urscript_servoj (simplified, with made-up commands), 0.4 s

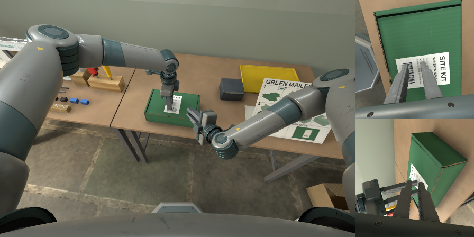R joints 74 31 -128 128 -20 -78 37, 556 -57 146, 82 36 -44, -49 8 -87, 14. L joints 85 13 -114 79 89 -65 -32, 643 38 91, 0 0 -100, 99 -16 0, 26. Torso joints 807. Base. Head 0 56. Camera 125 -1 740, 56 0 -83, 0 -100 0
right: servoj([1.2854, 0.5403, -2.2317, 2.2397, -0.3499, -1.3657, 0.6404])
right: rq_move(227)
left: servoj([1.4873, 0.2280, -1.9813, 1.3854, 1.5619, -1.1338, -0.5567])
left: rq_move(203)
set_torso([0.807])
set_base([0.000, 0.000, 0.0000])
set_head([-0.0013, 0.9785])

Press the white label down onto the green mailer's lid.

right: servoj([1.2859, 0.5406, -2.2318, 2.2421, -0.3500, -1.3675, 0.6396])
left: servoj([1.5207, 0.2410, -1.9593, 1.4183, 1.5794, -1.1707, -0.5487])
left: rq_move(202)
set_base([0.000, 0.000, -0.0001])
set_head([-0.0014, 0.9767])
